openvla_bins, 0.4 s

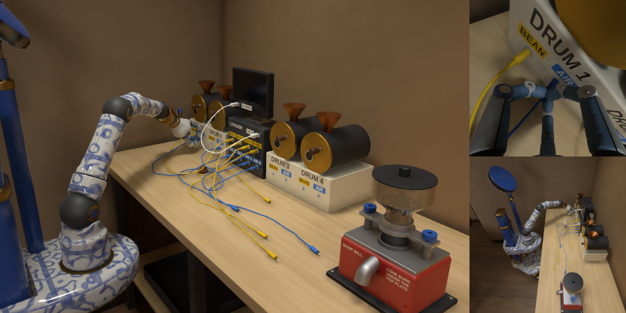R -171 -76 1836, 53 44 72, 77 10 -63, 1, tips 0 -10 133, 4 2 130, -9 5 133. Base. Camera 599, -1 -94 -34

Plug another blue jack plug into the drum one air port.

124 129 125 128 128 128 4 128 114 135 144 138 138 113 137 138 128 128 128
